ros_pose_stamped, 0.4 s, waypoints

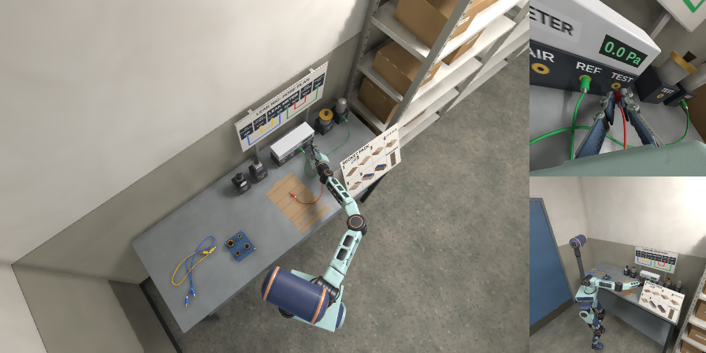R 865 235 942, 79 44 -42, 60 -44 66, 14. Base. Camera -80 149 2737, 35 16 -92, 30 -95 -6
pose: {position: {x: 0.8646, y: 0.2350, z: 0.9416}, orientation: {x: 0.663, y: 0.521, z: 0.530, w: 0.083}}
gripper: {position: 0.0144}
base: {forward: 0.0000, left: 0.0000, turn_left: 0.000}

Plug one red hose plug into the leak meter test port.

pose: {position: {x: 0.8703, y: 0.2430, z: 0.9413}, orientation: {x: 0.663, y: 0.519, z: 0.532, w: 0.084}}
gripper: {position: 0.0000}
